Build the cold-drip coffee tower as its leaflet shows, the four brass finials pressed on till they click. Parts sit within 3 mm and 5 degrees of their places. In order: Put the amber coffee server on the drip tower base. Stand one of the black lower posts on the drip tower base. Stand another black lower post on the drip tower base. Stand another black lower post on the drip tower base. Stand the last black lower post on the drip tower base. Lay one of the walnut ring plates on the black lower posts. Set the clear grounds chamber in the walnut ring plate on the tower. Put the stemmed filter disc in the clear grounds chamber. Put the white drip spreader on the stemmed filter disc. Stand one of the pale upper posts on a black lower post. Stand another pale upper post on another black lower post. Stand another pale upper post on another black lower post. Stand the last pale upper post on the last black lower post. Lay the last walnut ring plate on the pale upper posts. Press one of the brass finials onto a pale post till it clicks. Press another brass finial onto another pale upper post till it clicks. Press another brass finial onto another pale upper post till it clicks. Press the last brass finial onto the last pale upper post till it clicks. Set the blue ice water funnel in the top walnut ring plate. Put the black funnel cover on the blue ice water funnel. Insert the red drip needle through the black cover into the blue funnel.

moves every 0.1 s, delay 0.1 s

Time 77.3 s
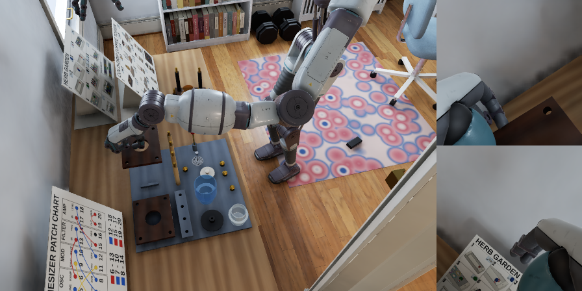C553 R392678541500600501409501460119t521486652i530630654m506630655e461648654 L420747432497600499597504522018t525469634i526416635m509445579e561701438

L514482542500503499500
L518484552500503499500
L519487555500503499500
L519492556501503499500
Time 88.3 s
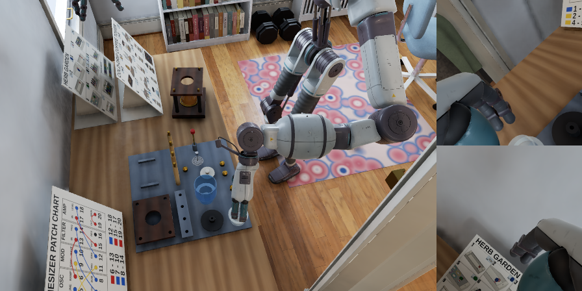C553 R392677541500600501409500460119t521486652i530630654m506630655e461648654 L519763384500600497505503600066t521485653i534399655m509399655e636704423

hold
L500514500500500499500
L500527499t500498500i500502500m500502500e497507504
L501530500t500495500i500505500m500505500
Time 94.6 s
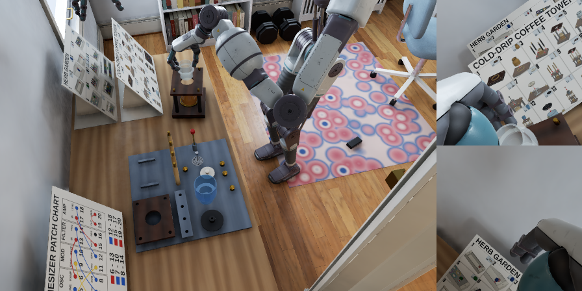C553 R392677541500600501409500460119t521486652i530630654m506630655e461648654 L466733531497600501599503517048t521477653i534409655m509409654e565722454

L501515500
L500510500
L499508500
L500510500
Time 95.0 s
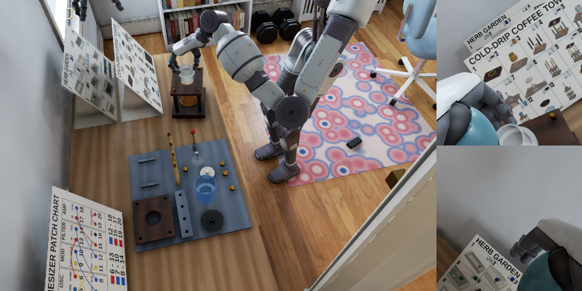C553 R392677541500600501409500460119t521486652i530630654m506630655e461648654 L466738531497600501599502517048t521477653i534409655m509409654e568724454

L500514500
L500518500
L500519500
L500516500
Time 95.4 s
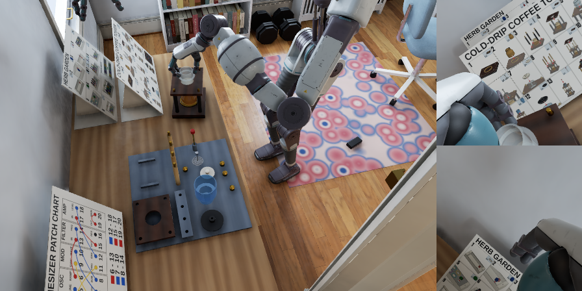C553 R392677541500600501409500460119t521486652i530630654m506630655e461648654 L466744531498600501599502517048t521477653i534409655m509409654e570726455

L501511500e504501498
L501508500
hold
hold
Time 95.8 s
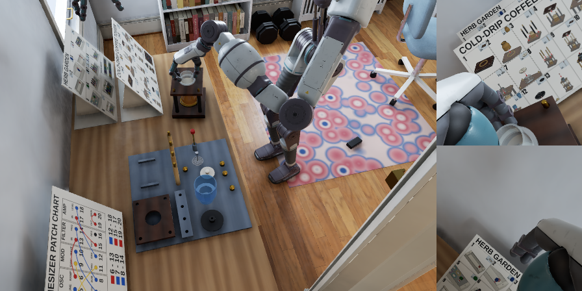C553 R392677541500600501409500460119t521486652i530630654m506630655e461648654 L466748531497600500599503517048t521477653i534409655m509409654e572726454

hold
Lt502488498i499506499m500505499
L500500500t501496500i500502500m500502500
Lt500501500i500499500m500499500
hold
Lt500501500i500499500m500499500
Li500499500m500499500
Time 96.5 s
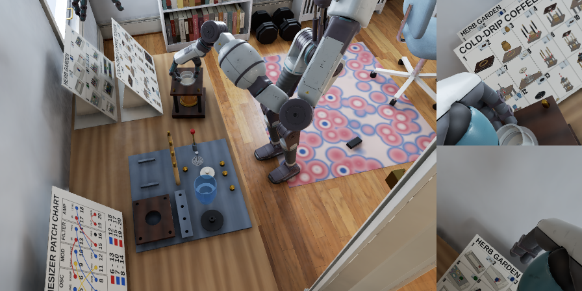C553 R392677541500600501409500460119t521486652i530630654m506630655e461648654 L466748531497600501599503517052t521480653i534407655m509407654e572726454

Lt500503500i500497500m500497500
Lt500506500i500492500m500493500
L499499500t500505500i500494500
Lt500502500
Lm500499500
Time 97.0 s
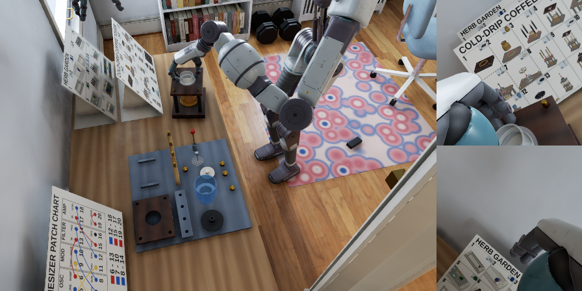C553 R392677541500600501409500460119t521486652i530630654m506630655e461648654 L466748531497600501599503517063t521484653i534401655m509400654e571726455

hold
L499499500
hold
hold
hold
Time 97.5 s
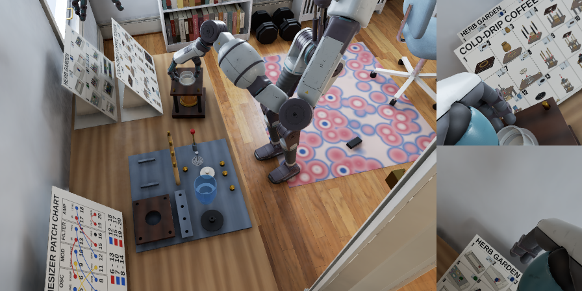C553 R392677541500600501409500460119t521486652i530630654m506630655e461648654 L466748531497600501599503517063t521484653i534401655m509400654e571726455

L501489500
L501477499
L501470496
L501476494
L501486494
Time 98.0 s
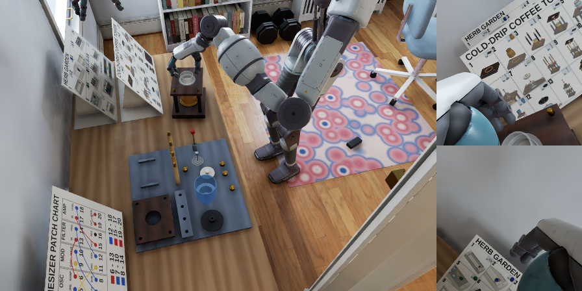C553 R392677541500600501409500460119t521486652i530630654m506630655e461648654 L466739530497600501598503517063t521484653i534401655m509400654e568724453

hold
hold
hold
hold
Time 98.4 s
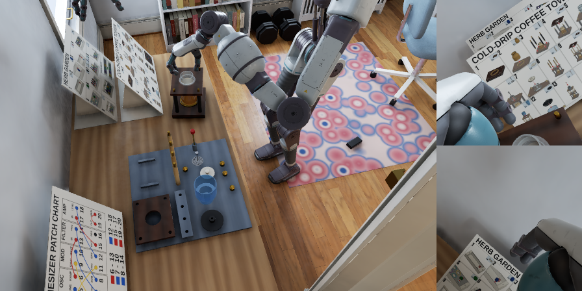C553 R392677541500600501409500460119t521486652i530630654m506630655e461648654 L466737529497600501599503517063t521484653i534401655m509400654e568723453

hold
hold
L501500500
L501501500
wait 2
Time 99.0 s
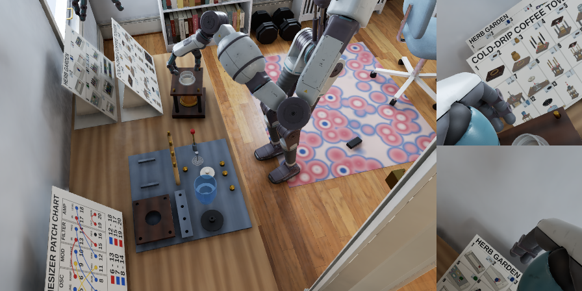C553 R392677541500600501409500460119t521486652i530630654m506630655e461648654 L467737529497600501599503517063t521484653i534401655m509400654e568723453

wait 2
Lt500503501i498495501m499506498
Lt500512501i495485501m498522487
Lt500520500i493478500m498538465
Lt500524498i493477497m500537449
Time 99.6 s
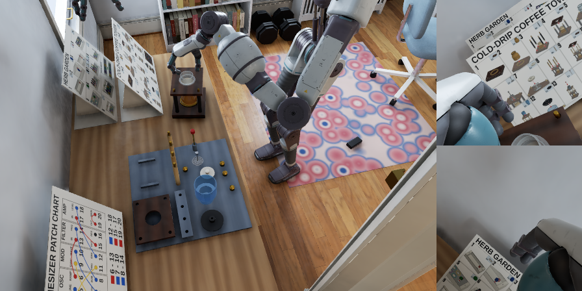C553 R392677541500600501409500460119t521486652i530630654m506630655e461648654 L467737529497600501599503517069t521495654i529386656m508424639e568723453

Lt500519498i492485497m501519457
Li495492498m501506480
Li497498499m501503491
Li499500500m500502495
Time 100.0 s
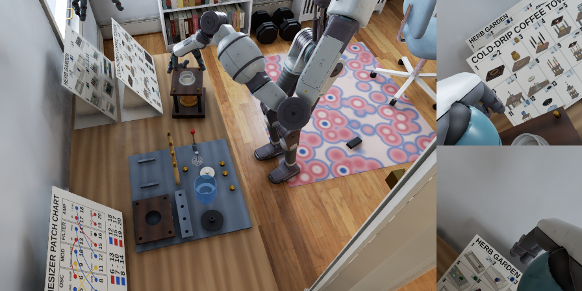C553 R392677541500600501409500460119t521486652i530630654m506630655e461648654 L467737529497600501599503517085t521513652i522372653m508445598e568723453

L500499499t500495501i499501500
L501497494t500491502i499503501
L502494487t500488501i500507501
L504494480t500489500i500510501e509491484
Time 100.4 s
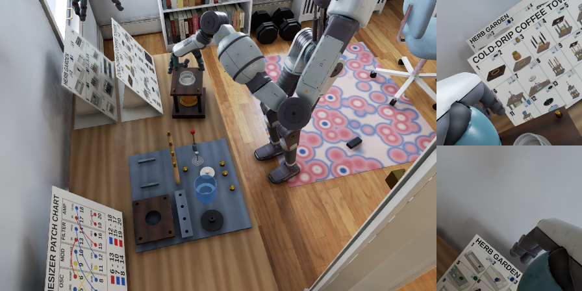C553 R392677541500600501409500460119t521486652i530630654m506630655e461648654 L467736527497600501599503517074t522505654i521376654m508446593e569723451

L505494474t500490499i500510500
L505495468t500490500i500510500
L506496465t500490500i500510500
L506498462t500489500i500511500
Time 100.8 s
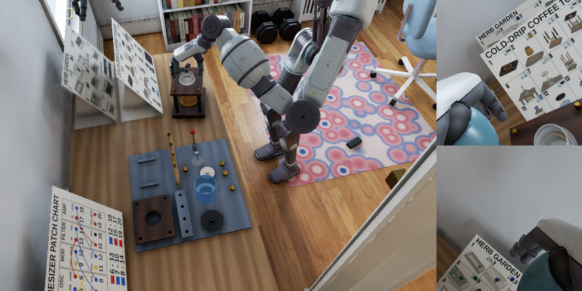C553 R392677541500600501409500460119t521486652i530630654m506630655e461648654 L469734515497600501599503517054t522492653i521390655m508446593e576719443

L507500462t500489500i500511500
L507501461t500490500i500511500
L507502462t500491500i500511500e526487479
L506503461t500491500i501511500e526486479
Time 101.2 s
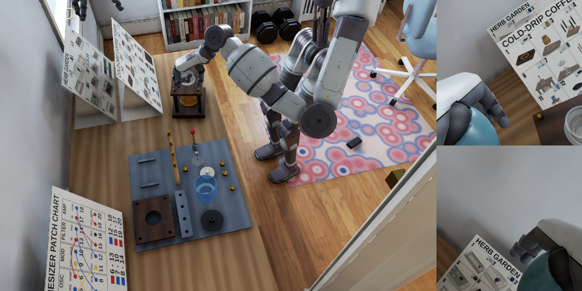C553 R392677541500600501409500460119t521486652i530630654m506630655e461648654 L471734499497600501599503517034t522480653i521404655m508446593e586715435

L506504462499500500500t500491500i501511500e526486481
L506505462t500491500i501511500
L506505463t499491500i500505500
L507507463t500497500i501505500
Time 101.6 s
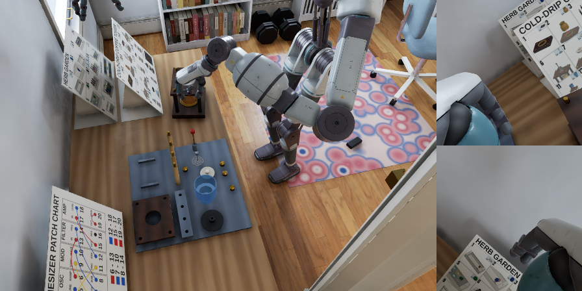C553 R392677541500600501409500460119t521486652i530630654m506630655e461648654 L474736484497600500599503517017t521469653i523416655m508446593e596709428

L507508463t500497500i500504500
L506507462t500500499i500502500
L506509463t501494499i501506499m500500498
L506510463t500498500i500501500m500499500
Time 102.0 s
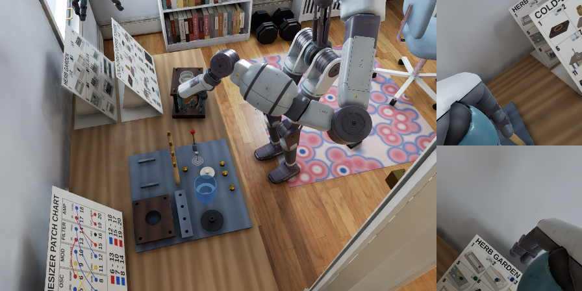C553 R392677541500600501409500460119t521486652i530630654m506630655e461648654 L476739469497600500599503517013t521466653i523420655m508446593e606705423

L506511464t500498500i500504499m500500499e522487490
L506514465t500494499i501507498m500500497e520488491
L505516468t500500501i500498500m500500501e518491493
L505519473t500501501
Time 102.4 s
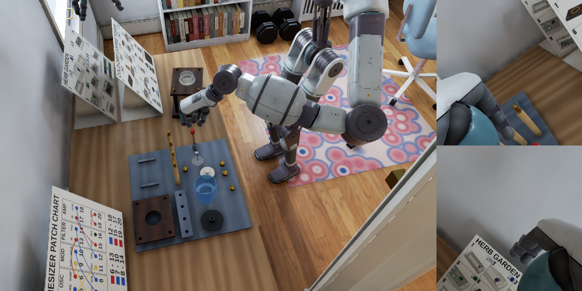C553 R392678541500600501409500460119t521486652i530630654m506630655e461649654 L478745455498600500599502517005t522461652i524425653m508446591e614701420

L503518477m500500502
L502519486
L501520493
L501523498
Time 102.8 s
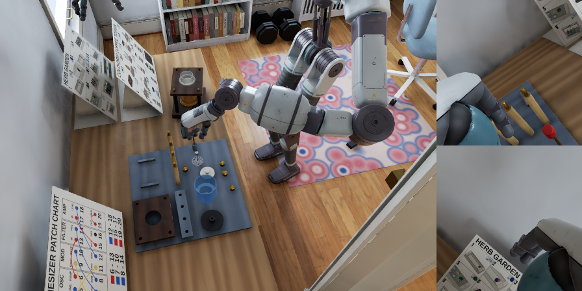C553 R392677541500600501409500460119t521486652i530630654m506630655e461649654 L480753448498600500599502517011t522464654i524420654m508446593e617701420

L500524499
L500525500
L500521500
L500516500
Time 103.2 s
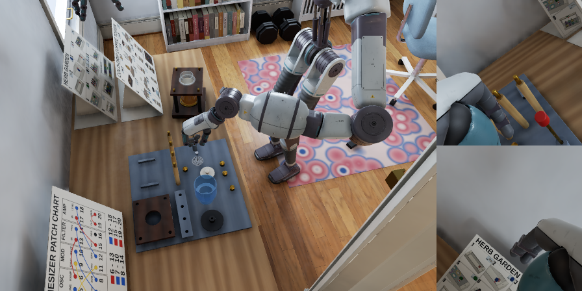C553 R392677541500600501409500460119t521486652i530630654m506630655e461649654 L479762448497600500599503517011t522464654i524420654m508446593e618704422

L500513500
L500508500
hold
hold
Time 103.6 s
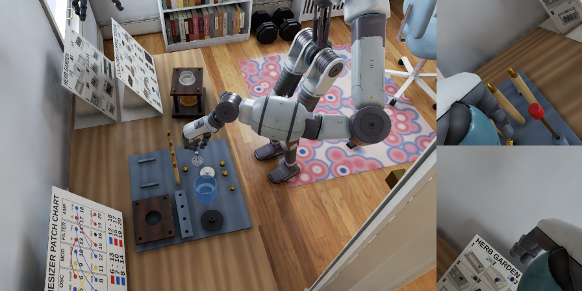C553 R392677541500600501409500460119t521486652i530630654m506630655e461648654 L479765448497600500599503517011t522464654i524420654m508446593e618706422

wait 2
L500510500
L500520500499500501500t500496500
L501524500t500493500i500503501
L500519499
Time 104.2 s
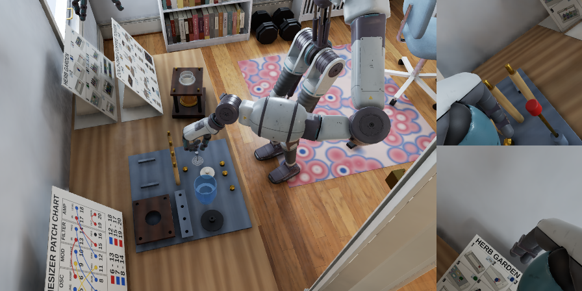C553 R392678541500600501409500460119t521486652i530630654m506630655e461649654 L480770448497600499599503517009t522462654i523420655m508446593e619708424

L500513500t500494500i500505500
L500509501t500495500i501507500
Lt500495500i501507500
Lt500495500i501506500
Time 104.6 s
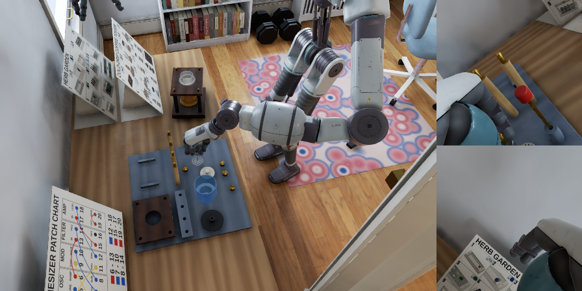C553 R392677541500600501409500460119t521486652i530630654m506630655e461648654 L480775448496600499599504517000t522455654i524425656m508446593e619710425

Lt500496498i500504498
Lt501493497i501507497m500500497
Lt501490496i502510496m500501496
L500499499
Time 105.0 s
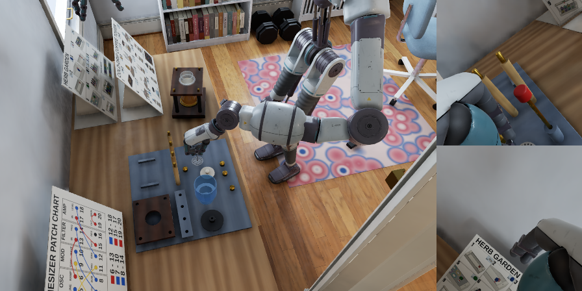C553 R392678541500600501409500460119t521486652i530630654m506630655e461649654 L480775448496600499599504517000t522454653i524427655m508446591e619710425

L500496500m500500496
L500492500i501509497m500500496
L500483500m500500496e499490494
L500475500m500500496
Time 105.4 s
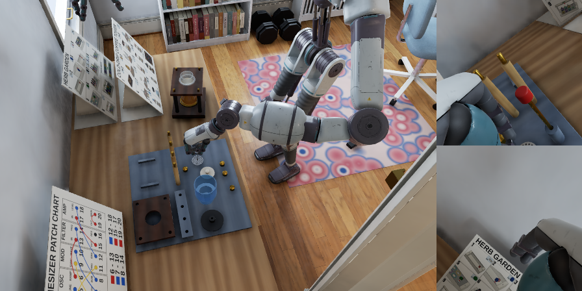C553 R392677541500600501409500460119t521486652i530630654m506630655e461648654 L480773448496600499598504517000t521454653i525427655m508446586e619708424

L500474500
L501482501m500500496
L500490500
Lm500499497
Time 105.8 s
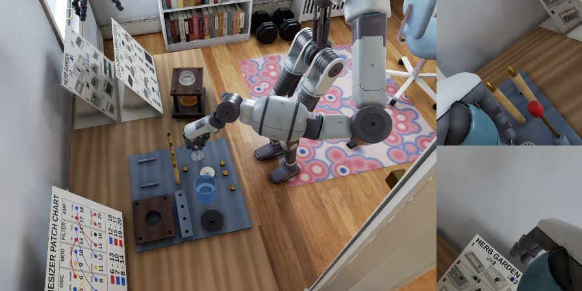C553 R392678541500600501409501460119t521486652i530630654m506630655e461648654 L480765448496600499598504517000t521454653i524427655m508446582e619705422

hold
hold
Lm500499499
L500493500
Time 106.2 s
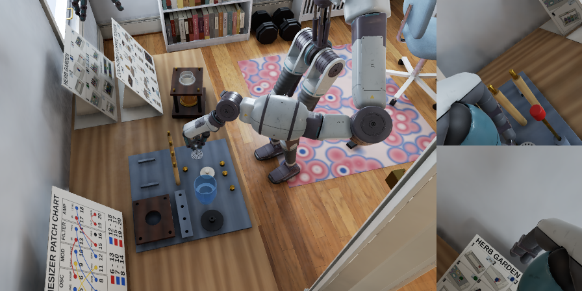C553 R392677541500600501409500460119t521486652i530630654m506630655e461648654 L480764448496600499598504517000t521454653i524427655m508445580e619705422

L500481500
L500465500
L501453501
L500446501
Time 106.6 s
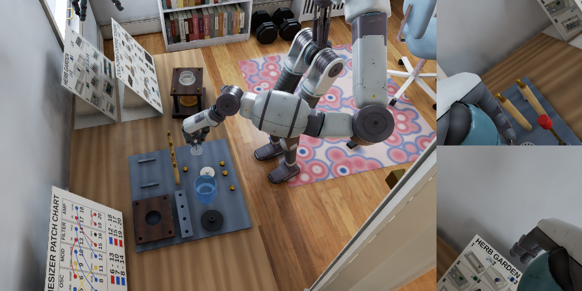C553 R392677541500600501409500460119t521486652i530630654m506630655e461648654 L480752448496600499598504517000t521454653i524427655m508444579e618701420

L500446501
L499455505
L498467513
L496475527e482499500
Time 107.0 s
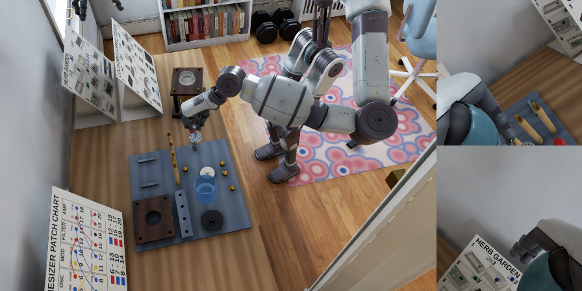C553 R392677541500600501409500460119t521486652i530630654m506630655e461648654 L479734450496600499598504517000t521454653i524427655m508444579e615696417

L493477541e474505504
L491477550e466510508
L491479554e462514512
L491484556t502491497e460515514
